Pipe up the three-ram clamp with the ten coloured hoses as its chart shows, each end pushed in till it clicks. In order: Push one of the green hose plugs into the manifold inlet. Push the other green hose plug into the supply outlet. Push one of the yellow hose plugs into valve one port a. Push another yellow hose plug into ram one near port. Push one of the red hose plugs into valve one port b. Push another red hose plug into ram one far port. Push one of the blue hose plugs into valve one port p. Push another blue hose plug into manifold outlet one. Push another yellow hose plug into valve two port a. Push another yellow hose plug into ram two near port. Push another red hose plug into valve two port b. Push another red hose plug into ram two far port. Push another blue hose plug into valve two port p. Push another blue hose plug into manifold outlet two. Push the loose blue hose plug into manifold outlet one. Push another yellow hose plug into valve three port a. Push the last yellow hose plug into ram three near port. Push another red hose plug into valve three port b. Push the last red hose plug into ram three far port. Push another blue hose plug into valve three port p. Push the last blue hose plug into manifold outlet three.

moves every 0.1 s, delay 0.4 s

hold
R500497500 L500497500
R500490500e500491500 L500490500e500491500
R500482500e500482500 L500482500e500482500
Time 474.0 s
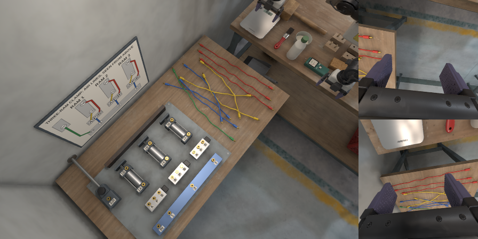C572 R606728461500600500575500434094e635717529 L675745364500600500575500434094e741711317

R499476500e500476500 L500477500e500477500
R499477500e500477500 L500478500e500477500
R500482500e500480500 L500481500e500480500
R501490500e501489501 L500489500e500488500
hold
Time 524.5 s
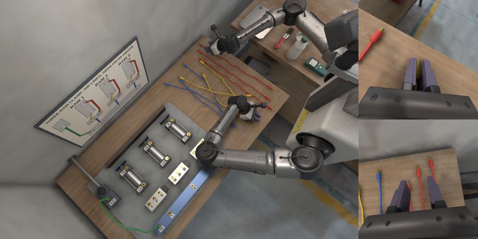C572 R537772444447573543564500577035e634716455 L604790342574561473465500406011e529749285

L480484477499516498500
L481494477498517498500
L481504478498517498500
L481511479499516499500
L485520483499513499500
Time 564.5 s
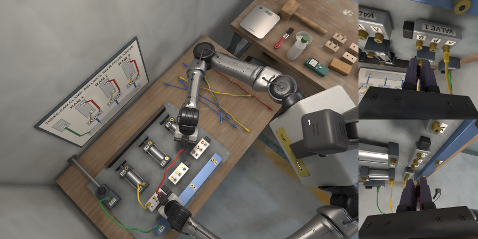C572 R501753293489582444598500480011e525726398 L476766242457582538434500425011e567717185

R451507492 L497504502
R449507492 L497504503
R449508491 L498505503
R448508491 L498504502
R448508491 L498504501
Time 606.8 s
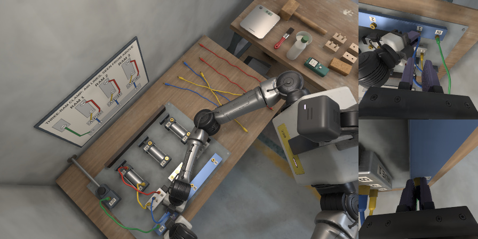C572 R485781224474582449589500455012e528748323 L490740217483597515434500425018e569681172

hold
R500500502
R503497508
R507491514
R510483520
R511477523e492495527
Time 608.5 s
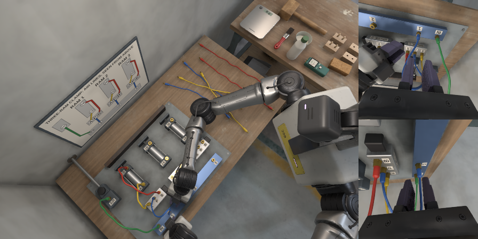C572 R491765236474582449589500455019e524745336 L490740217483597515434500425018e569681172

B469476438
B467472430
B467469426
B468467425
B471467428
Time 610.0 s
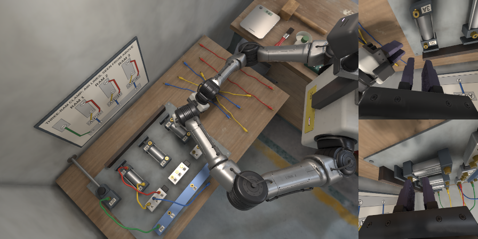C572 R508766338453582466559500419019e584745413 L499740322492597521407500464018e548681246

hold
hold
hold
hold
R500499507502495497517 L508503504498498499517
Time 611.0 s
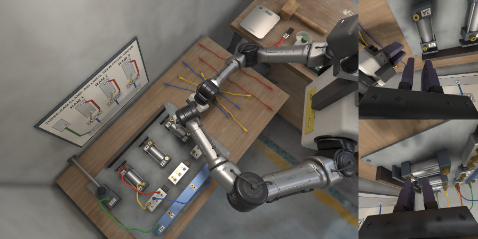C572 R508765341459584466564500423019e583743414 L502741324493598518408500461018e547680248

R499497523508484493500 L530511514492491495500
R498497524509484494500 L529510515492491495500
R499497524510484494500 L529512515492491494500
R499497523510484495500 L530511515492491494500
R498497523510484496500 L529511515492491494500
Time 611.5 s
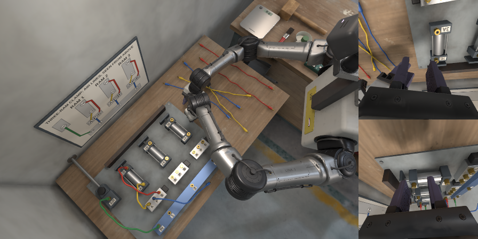C572 R507764354479593469583500444036e581735417 L517747332499600502415500447035e546677258

R498498523510484496500 L529510515492491493500e500499527
R499498522510484497500 L529510515492491493500e500502527
R498497522510484498500 L529510515493491493500e500504525
R498498522511484498500 L529511515493491493500e499509523
R498498522511484499500 L528510515494491493500e500508523
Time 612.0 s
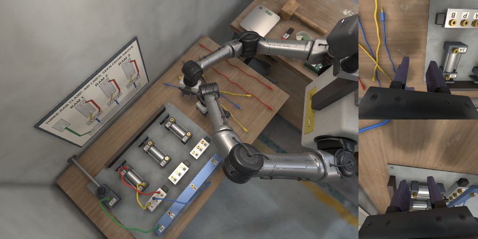C572 R506763367495598483596500471036e578727417 L532753340511599488425500434035e545677271

R498499521511484499500 L528510516494491492500
R498499522511485500500 L528510515494491492500
R499498521511484501500 L529510516494491492500
R499499522511484502500 L528509516494491492500
R498499521511484502500 L528509515495491492500
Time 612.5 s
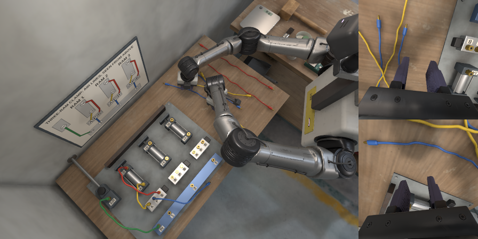C572 R505762378500600501600500500036e577721417 L547758348526594479437500422035e545681284

R498499521510484502500 L528508515495491492500
R499499520510484503500 L529508515495491491500
R499500521510484504500 L528508516496491491500e502515516
R499501520510484505500 L528508516496491491500e503513516
R499501520510484505500 L527508515496491491500
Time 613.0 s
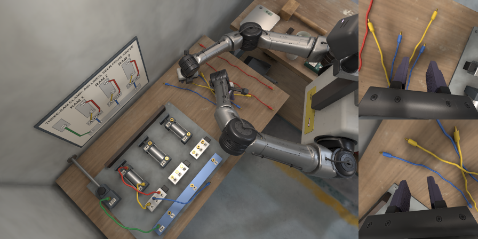C572 R504761390493598521595500532036e578718421 L563763357545586475452499412035e545688293

R499501519509484505500 L527508515497491491500
R500501519509484506500 L528508515497491491500e501524508
R500503519508484507500 L527509515497491490500e500531505
R500504520508484507500e514496522 L527510515497491490500e501531506
R500505520508484507500 L527512515498491490500
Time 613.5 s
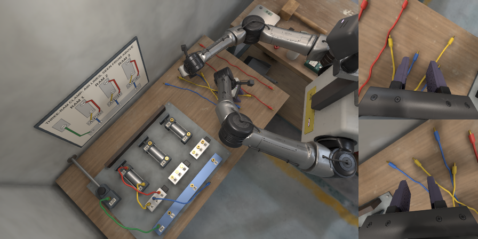C572 R504761400477591533582500558036e582716430 L578767365562576478467500406035e547696301

R500504519507484508500 L527513515498491491500e504531505
R500508519506484508500 L524518514498492491500e505538501
R500511519506485508500 L521519512499493492500
R499519519505486508500 L514519508500495495500
R498524516504488507500 L508516504500497498500
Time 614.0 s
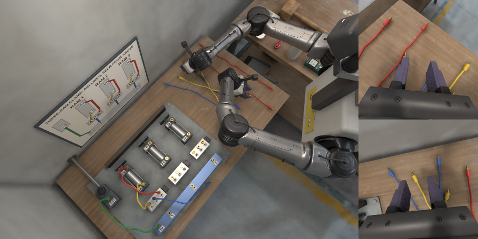C572 R503763411454582535561500579036e589716441 L592774373577563486483500402035e548712304

R499516510502492505500 L503510501
R500506503
hold
hold
hold
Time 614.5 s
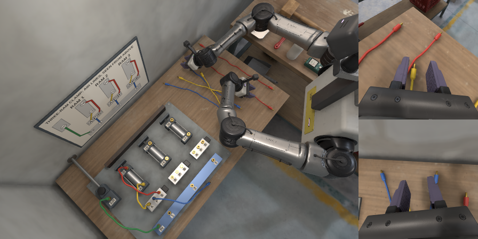C572 R503772418439573530544500590036e597720449 L597781376581558491489500401035e550723305

hold
L501509502500501500483
L501518504500502500500
L502520503
L501516501500501500500
L500512500
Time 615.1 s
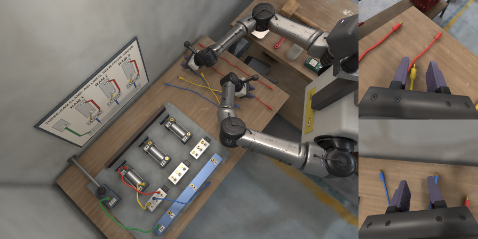C572 R503772418439573530544500590036e597720449 L597782376581558491488500401035e551724306

R499500500 L500509500
L500507499500500500481
hold
L499507496
hold
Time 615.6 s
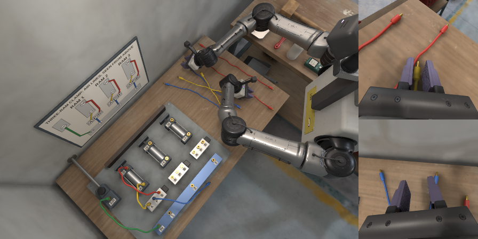C572 R503771418439573530544500590036e597720449 L598789378581557489486501401018e553729308

hold
hold
hold
L499500496
L499494495e496489498
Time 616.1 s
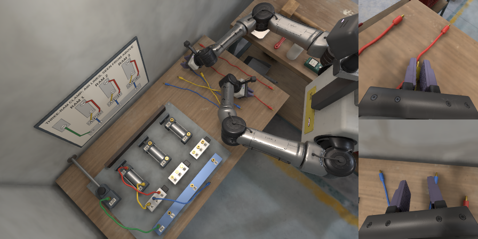C572 R503772419439573530544500590036e597720449 L598789378582556490486502401011e553730308

L499492491
L498492488
L498498486
L498504487
L499508491
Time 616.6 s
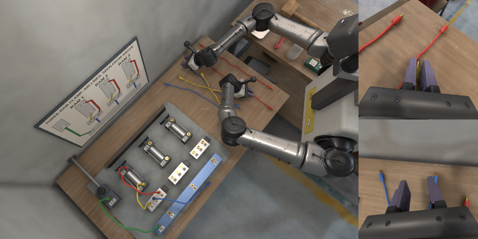C572 R503772418439573530544500590036e597720449 L597788377581557489487500401011e552727307

L500508497500500500510
L500505500500500500508
hold
hold
hold
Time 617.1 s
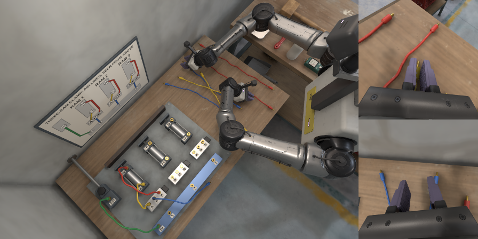C572 R503772418439573530544500590036e597720449 L597789371581557489487500401011e550728303

hold
hold
L500503500
L500505500500500500481
L500505500
hold
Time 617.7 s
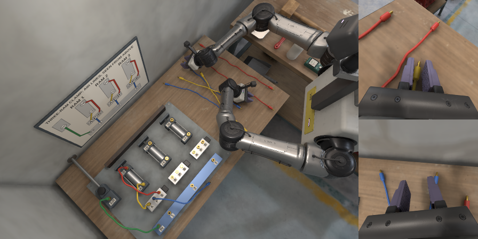C572 R503772418439573530544500590036e597720449 L597789371581557489487500401019e551728303

hold
hold
hold
hold
hold
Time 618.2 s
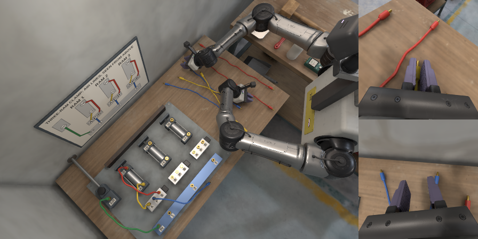C572 R503772418439573530544500590036e597720449 L596790371581557489486500401012e551729303

R498500495502500502500 L501500502501500505500
R495502488503500505500 L501496502502500510500
R492508480504500508500 L501494501502500513500
R490513478504500509500 L500494500502499514500e495470503
R491516479504500508500 L500495499502500515500
R493515483504500507500 L500496500502500515500
R496515488503500506500 L500497501502500514500
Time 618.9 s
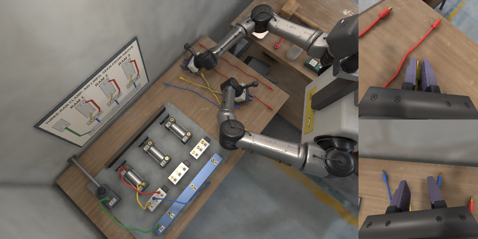C572 R500774413433567533544500590036e595723446 L597789372573568490486500401012e549723303

R497512491502500504500 L500499501502500513500
R498507495501500502500 L500499500502500508500
L500500500501500503500
R500500500
hold
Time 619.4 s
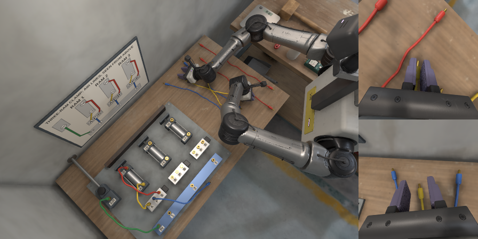C572 R498781406427558536544500590036e591730439 L597787371555583492486500401011e549709307

hold
hold
hold
R500510502500499500483
R500519503500497500500
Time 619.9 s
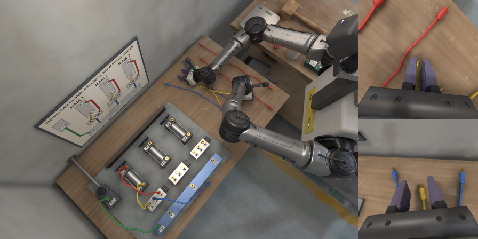C572 R498781405427557536544500590036e591730439 L597787371553585493486500401011e549708307

R501520502
R501515501
R500512500
R499509500
R500505500
hold
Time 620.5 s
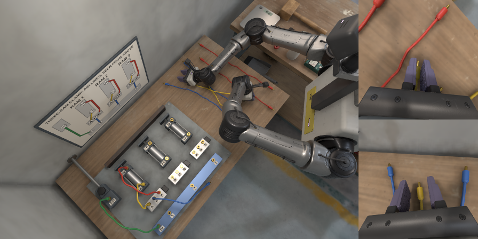C572 R498787406426557534542500591032e592734438 L597787371553585493486500401011e549708307

hold
R500502500500500500481
hold
hold
hold
hold
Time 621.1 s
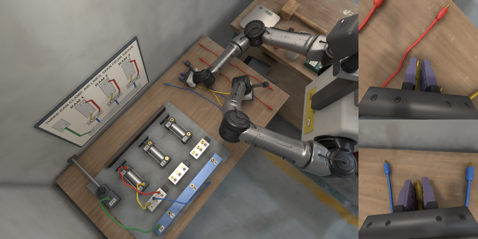C572 R497790406425557534542500591019e592735437 L597787371553585493486500401011e549708307

R500502500
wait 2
R500493499497500494500 L499494499500500504500
R501484498495501489500 L499488499501500508500
R502475496493503486500 L498482499502501510500
R503473494492505484500 L497478498502501511500
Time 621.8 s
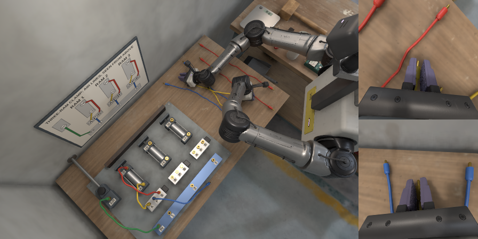C572 R497790406425557534542500591012e592735437 L597787371553585493486500401011e549708307

R504474490492507484500 L495474495502501512500e506458504
R505477487492509485500 L493473493501502513500
R506480484492510487500 L491471490502503513500
R507481483492512488500e489487487 L490469489502504512500
R508484482492513489500e488489485 L488468487502504511500
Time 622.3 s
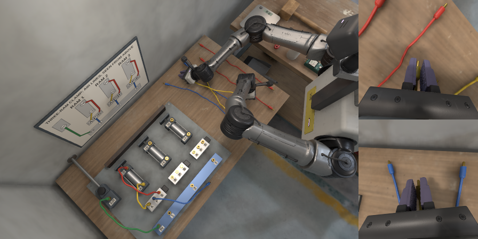C572 R499780404441575531546500589012e588725437 L596779371539592495486501401011e550692309

R508485481492514490500e488492484 L486468486502504510500
R508488480492515491500 L485469484502505509500
R509490479492516492500 L485469483501505508500
R509491478492516493500 L484470483501505507500
R509492479492516494500 L483471482502506506500e505475473
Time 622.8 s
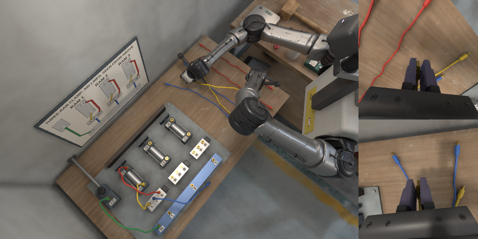C572 R503770394468591528566500576012e583720430 L590761364516599497479501402011e554670304

R509493480492516494500 L483472482502506506500
R509494479492516494500 L483472481501506505500
R510494479491516495500 L483474480501506505500
R510494480490516496500 L482475479502506505500
R510495480490516496500 L480476479502507506500
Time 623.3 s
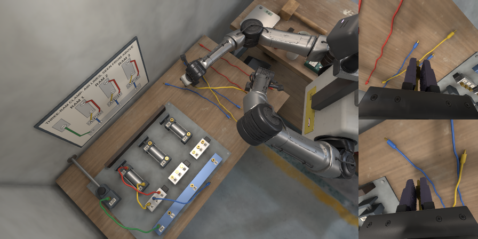C572 R507765385485597521583500556012e579719423 L582747356504600499470501405011e556656290

R510495480490516496500 L479477478502507506500
R510495481490515497500 L478479477503507507500
R510496481489515498500 L478481477504507507500e508492461
R511496481489515499500 L478483476504507507500
R512496481489516499500 L477484475504507507500
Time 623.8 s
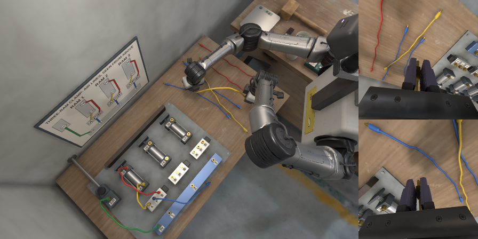C572 R513762373499600505596500527012e578722420 L572732344493600503458500409011e558650271

R511496481489515499500 L476485475504508508500
R511497480489515500500e506510506 L476486475504508508500
R511497480489515501500 L476488474505508508500
R512496481488515502500 L476489474506508507500
R512497481488515502500 L476490474506508507500e512515456
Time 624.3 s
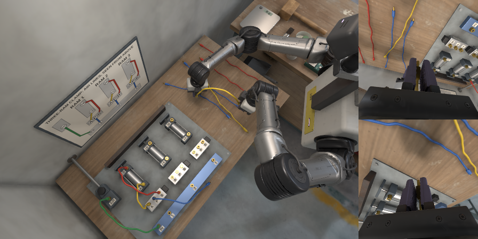C572 R519760363500599485600500499012e580727422 L560723331481597512446500416011e562649249

R512497481489515502500 L475491474506507508500e514516458
R512498481489515503500 L475492474506507508500e514520459
R513498480489515504500 L475493473507508507500e514525460
R513498480490515505500 L475495474507508507500e515525461
R512497480490515505500 L475496474507507507500
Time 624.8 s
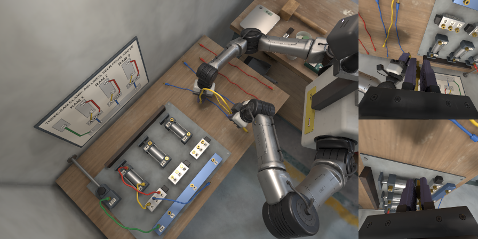C572 R524758354491594468597500474012e584734425 L548718319472593524435500424011e568656226

R512498482490514505500 L477496477506506506500
R511498485492511505500 L481497481506506505500
R506499491495507503500 L489499489
hold
L500499500500500501500
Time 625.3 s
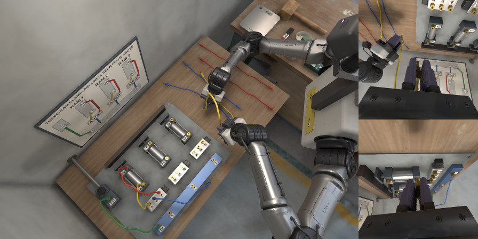C572 R531757343474586456586500449012e589743427 L535715305465585539425500433011e576669207

hold
L500500500
hold
R500500500
hold
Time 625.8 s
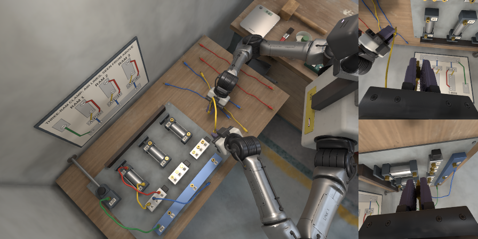C572 R533756340467582453581499441012e590746426 L532714301463582544423500437011e578672204

L500500501
hold
hold
hold
B502504504
